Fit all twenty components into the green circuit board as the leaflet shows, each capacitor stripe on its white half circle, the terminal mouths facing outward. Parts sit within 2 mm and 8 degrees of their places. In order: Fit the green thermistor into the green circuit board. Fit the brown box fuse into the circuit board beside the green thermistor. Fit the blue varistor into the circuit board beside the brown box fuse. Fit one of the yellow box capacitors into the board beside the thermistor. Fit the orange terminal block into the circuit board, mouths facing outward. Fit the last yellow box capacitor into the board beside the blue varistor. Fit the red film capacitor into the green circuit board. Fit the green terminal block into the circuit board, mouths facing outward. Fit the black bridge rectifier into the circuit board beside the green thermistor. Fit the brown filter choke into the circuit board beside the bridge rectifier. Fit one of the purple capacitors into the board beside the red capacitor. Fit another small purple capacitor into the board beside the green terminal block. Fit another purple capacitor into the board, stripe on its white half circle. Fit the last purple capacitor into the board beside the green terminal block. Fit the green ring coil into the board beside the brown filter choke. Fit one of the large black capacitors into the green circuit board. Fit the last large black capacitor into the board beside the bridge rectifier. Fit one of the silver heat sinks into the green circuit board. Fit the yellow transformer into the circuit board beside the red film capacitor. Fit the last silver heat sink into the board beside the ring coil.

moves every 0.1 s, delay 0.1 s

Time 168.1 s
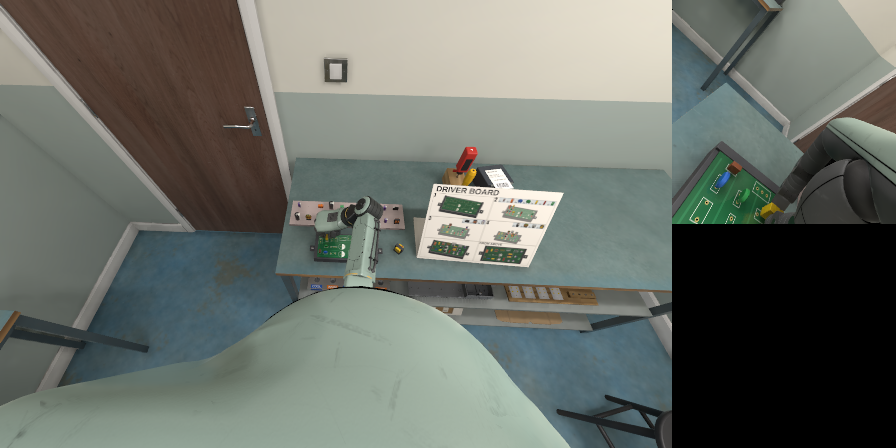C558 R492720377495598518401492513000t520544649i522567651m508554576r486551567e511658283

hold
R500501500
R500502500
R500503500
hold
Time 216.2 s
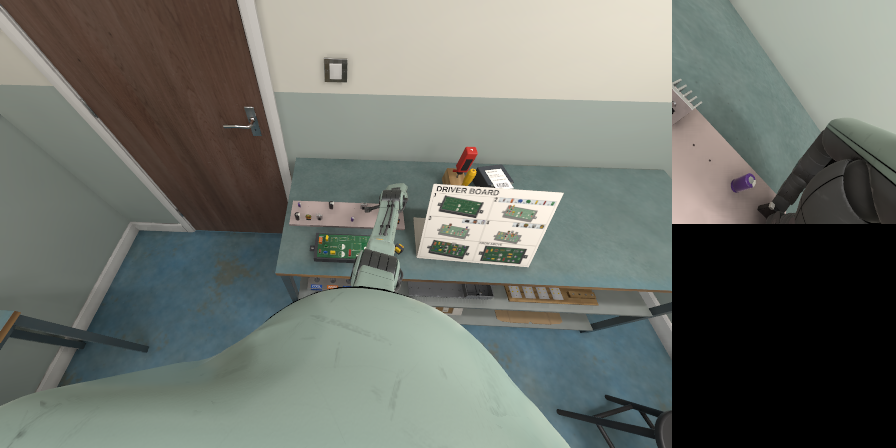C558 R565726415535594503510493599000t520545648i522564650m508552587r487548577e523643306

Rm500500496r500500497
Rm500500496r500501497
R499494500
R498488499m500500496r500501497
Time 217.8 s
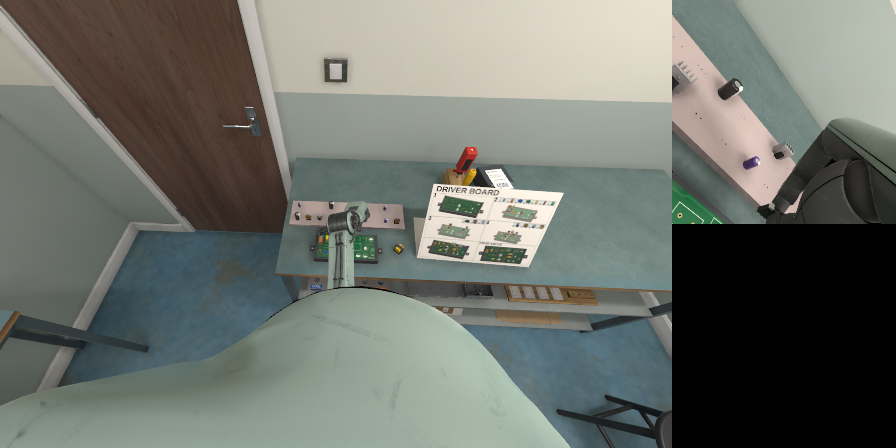C558 R521717383535594502512493599000t519545648i522564650m508554575r487552567e503664265

R458502471
R467503477
R476505483499501501500
R487507491
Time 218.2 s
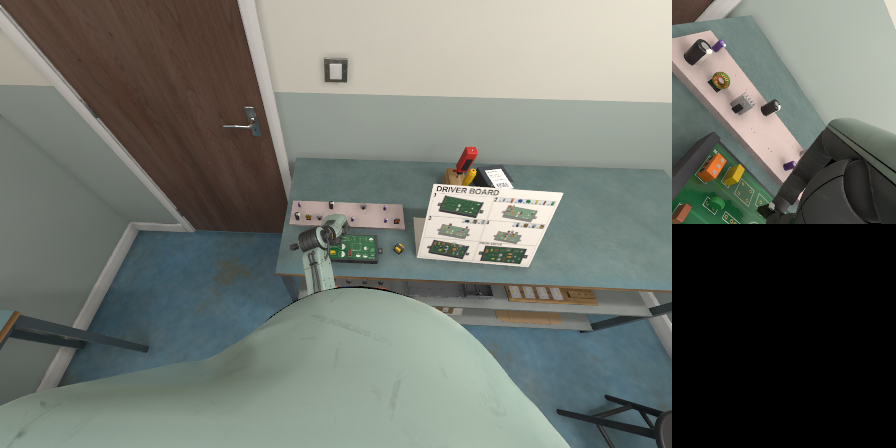C558 R503717371535594502512493599000t519545648i522564650m508554575r487552567e501665254

R494507497
R498505499
hold
hold
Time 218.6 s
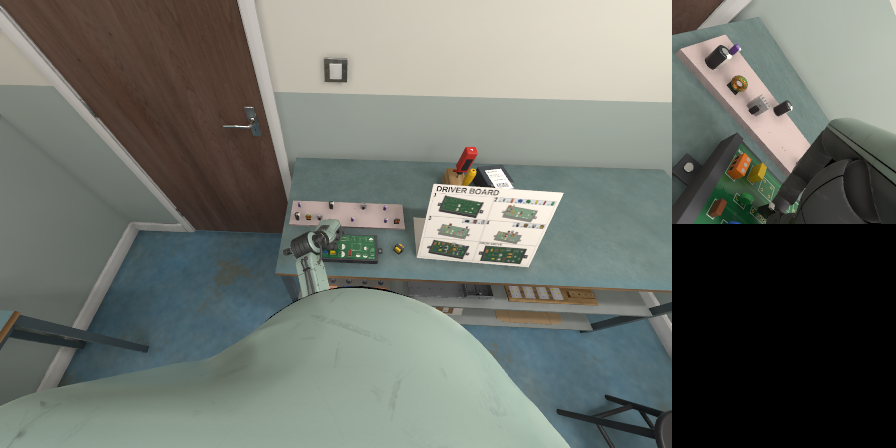C558 R499720368534594501513494599000t519545648i522564650m508554575r487552567e501665253

R501500500501500500500
R500501500503501500500
hold
R500501500
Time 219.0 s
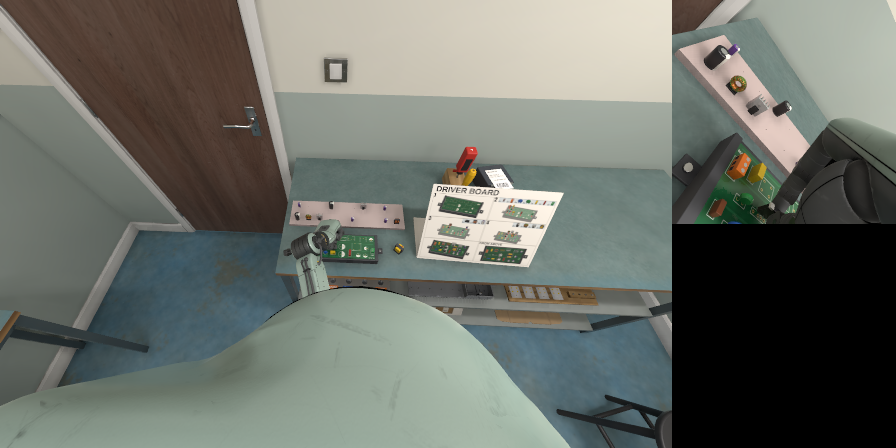C558 R499720368534594503514492599000t519545648i522564650m508554575r487552567e501665252

R500501500
R500501500
R500502500
R500503500
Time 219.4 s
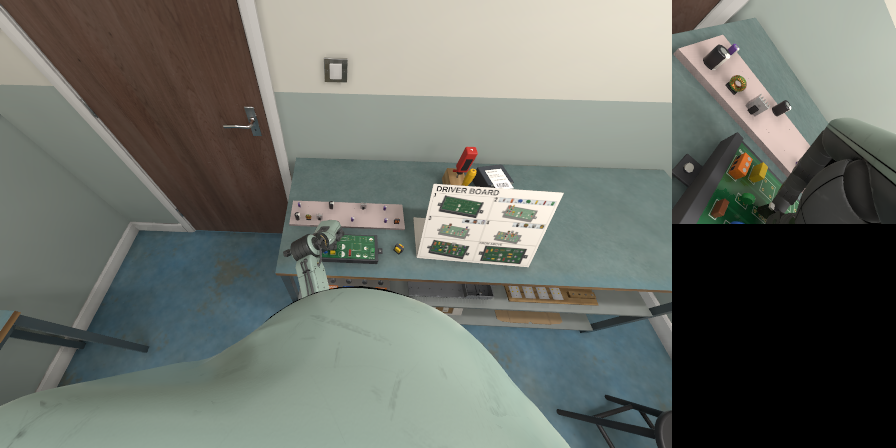C558 R499721368534594503514491599000t519545648i522564650m508554575r487552567e501665252

R500502500
R500501500
hold
hold
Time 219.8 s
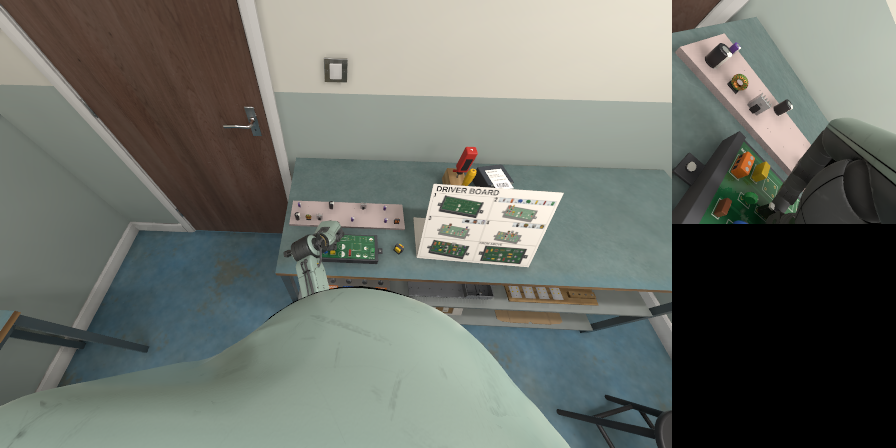C558 R499721368534594503514491599000t519545648i522564650m508554575r487552567e501666252

Rt502506498i501494498
Rt500502499i500498499
R500500501t500499500i500501500
hold
Rt500499500i500501500
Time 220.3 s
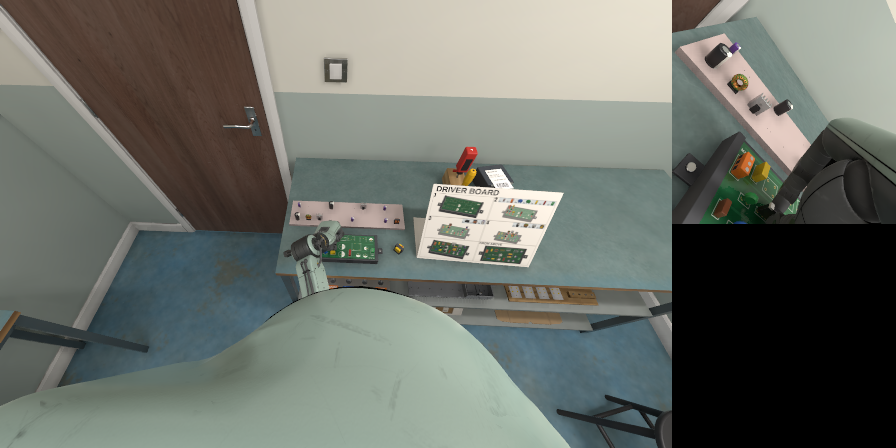C558 R499722368534594503514491599000t519543648i522565650m508554575r487552567e501665252

Rt500499500i500501500
Rt500497500i499503500
Rt500497500
Ri499504500m500500502r500499502
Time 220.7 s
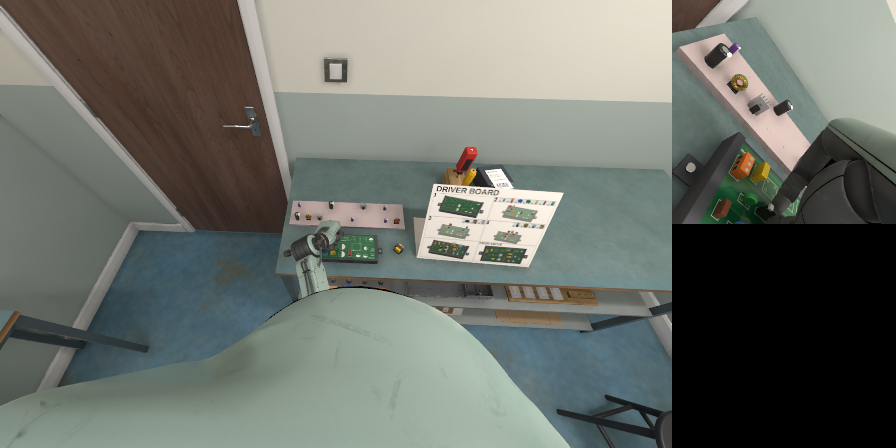C558 R499722368534594503514491599000t519541648i522567650m508554575r487552567e501665252

Rt500499500i499504500m500499506r500497507
Rt500501500m500499509r500497508
R500500501i500502500m500499506r500498508
R501499502r500499506
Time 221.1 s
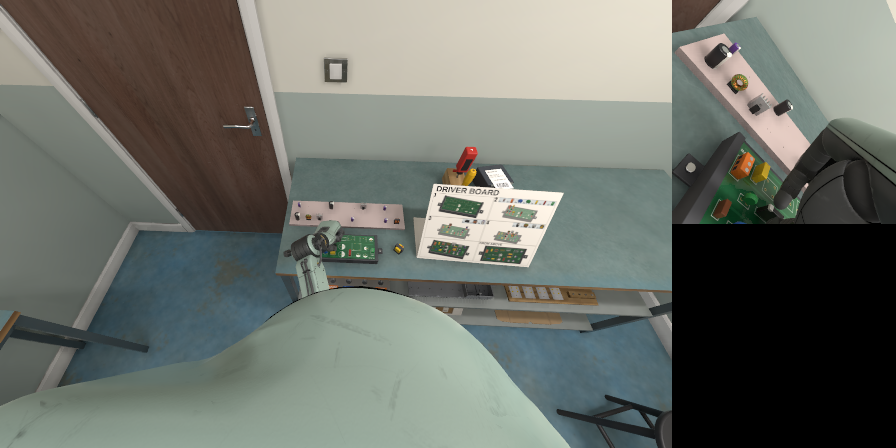C558 R499722368534594503514491599003t519540648i521571650m508553582r487549574e501665252

R501492502m500500503
R504486502
R517488507500499499500r500500501
R532493515499499498500m500500503
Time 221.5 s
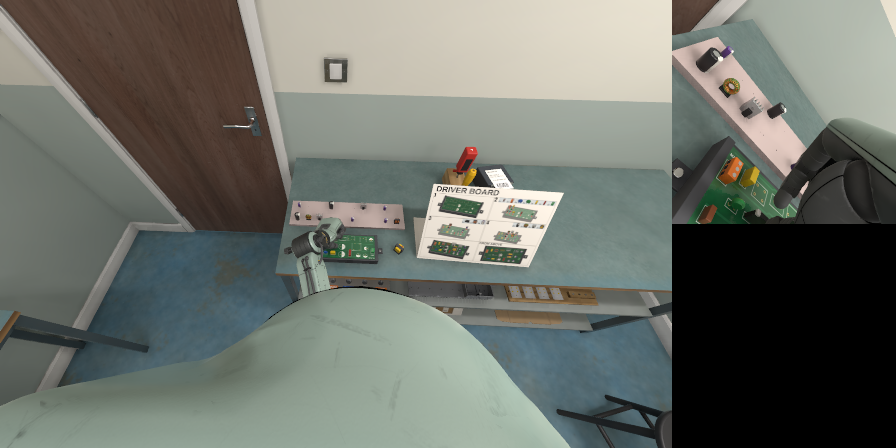C558 R501718369534594504514491599002t519541648i521572650m508552586r487548579e501665253

R544497521499499498500
R550499525499499498500m500500503
R553500525499499498500
R553499525500499498500
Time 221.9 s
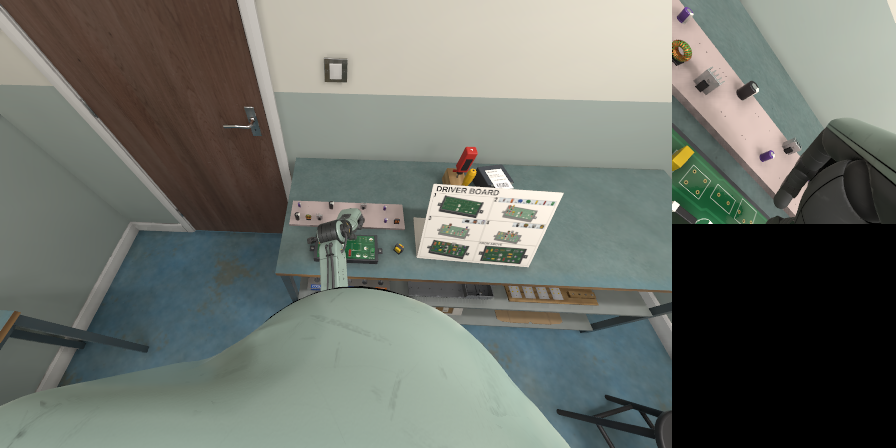C558 R521717379537593502512493599002t519541648i521572650m508552589r487548579e503665259

R553499525500499497500
R553500525499499497500
R552500524499499498500
R549500523500499498500
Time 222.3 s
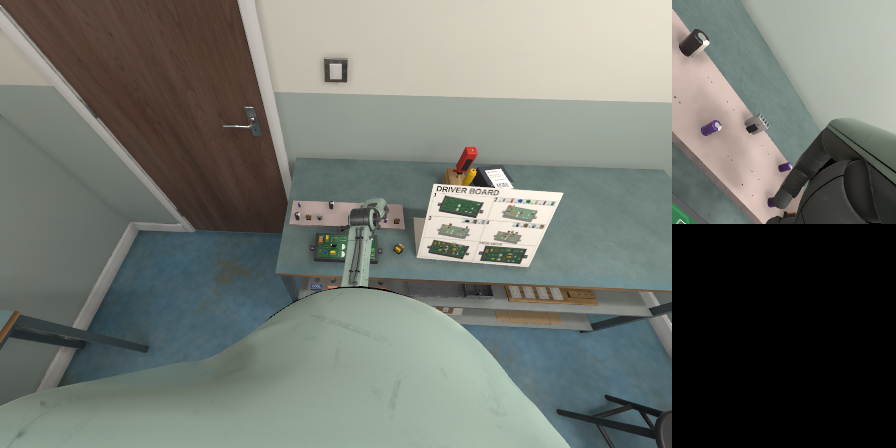C558 R542717389540592501510494599002t519541648i521572650m508552590r487548579e508662272

R542500520500499498500
R533501516500499498500
R522503511
R513505506501499499500
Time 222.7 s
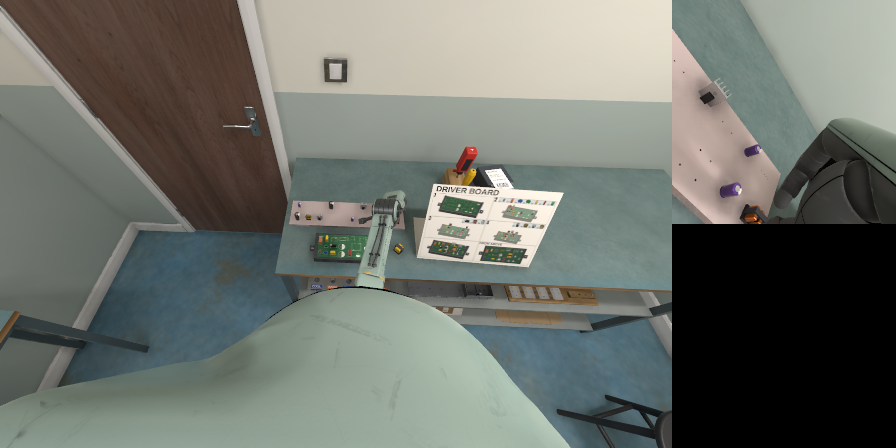C558 R562717398542591501509495600002t519541648i521572650m508552590r487548579e515657284

R506504503
hold
hold
hold
hold
